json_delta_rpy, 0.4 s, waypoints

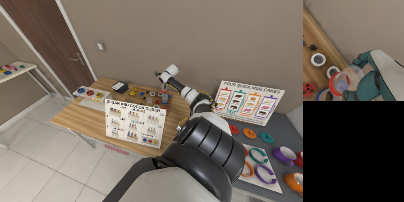R 428 -681 199, 0 0 -100, 71 -70 0, 51, tips 15 13 125, 24 79 126, 6 79 125, -10 43 56, -22 42 51. Base. Head -49 47. Camera 43 -67 757, 45 -51 -73, -75 -66 0

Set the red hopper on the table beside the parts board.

{"arm": {"position": {"x": -47.1, "y": -34.0, "z": -6.3}, "rotation": {"roll": 0.1, "pitch": -0.1, "yaw": -17.2}, "grip": 0.38, "thumb": {"thumb_x": 0.0, "thumb_y": 16.0, "thumb_z": -2.0}, "index": {"index_x": -1.0, "index_y": -8.7, "index_z": -0.9}, "middle": {"middle_x": 0.0, "middle_y": -8.6, "middle_z": -2.0}, "ring": {"ring_x": -1.0, "ring_y": -0.3, "ring_z": 0.2}, "little": {"little_x": 0.5, "little_y": -0.7, "little_z": 0.3}}, "base": {"forward": 0.1, "left": -0.3, "turn_left": 0.1}}
